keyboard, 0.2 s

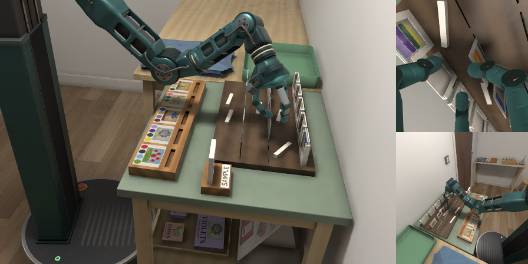R 232 542 907, 29 96 -5, -35 15 92, 44, tips 0 -37 152, 15 9 152, -32 18 152. Base. Camera 649, 2 56 83, 100 -3 0

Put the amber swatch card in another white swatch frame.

> a9 f2 w14
